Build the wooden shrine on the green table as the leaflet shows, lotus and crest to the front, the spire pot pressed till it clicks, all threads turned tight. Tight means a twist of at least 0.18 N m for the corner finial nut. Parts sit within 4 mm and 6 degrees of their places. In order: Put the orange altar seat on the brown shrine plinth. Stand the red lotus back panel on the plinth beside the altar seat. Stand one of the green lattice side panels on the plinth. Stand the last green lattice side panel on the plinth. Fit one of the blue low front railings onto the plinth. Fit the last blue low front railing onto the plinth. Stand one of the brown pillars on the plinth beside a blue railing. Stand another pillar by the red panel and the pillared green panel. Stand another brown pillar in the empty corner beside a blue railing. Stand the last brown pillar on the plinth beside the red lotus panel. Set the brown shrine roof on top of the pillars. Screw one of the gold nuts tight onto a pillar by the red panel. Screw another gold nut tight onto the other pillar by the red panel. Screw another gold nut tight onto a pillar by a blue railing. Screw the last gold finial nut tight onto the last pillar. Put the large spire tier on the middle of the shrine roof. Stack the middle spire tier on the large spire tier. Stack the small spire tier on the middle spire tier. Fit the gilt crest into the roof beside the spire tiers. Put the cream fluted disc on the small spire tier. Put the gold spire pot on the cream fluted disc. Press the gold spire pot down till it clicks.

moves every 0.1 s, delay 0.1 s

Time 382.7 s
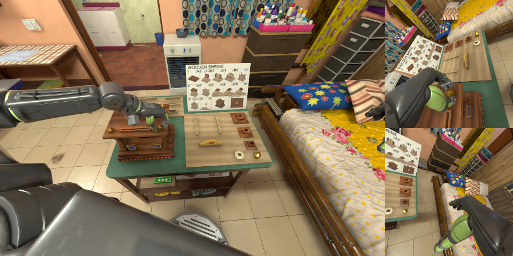C550 R607559298500600500554500584096t515488623i521606624m504606625r487607622l472604602e634544220 L465609341501600500415501448017t516468623i523437624m505436624r490458556l478459551e382547290 E518550

L500501500499539500500t499479492r500499500e509505516
L501500500499542499500
L501500499499546499500
L501500499499551500500
L501500499499555500500
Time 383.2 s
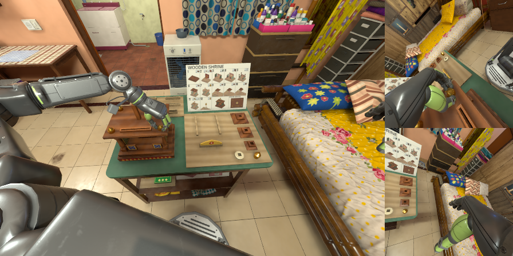C550 R607559298500600500554500584096t515488623i521606624m504606625r487607622l472604602e634544220 L465609342501600501402501522017t516468623i523437624m505436624r490457556l478459551e387549299 E518550

L502500499499556500500
L502500499499557501500e541499535
L502500498499558501500
L502500498499558501500e544493528
L502500497499557501500
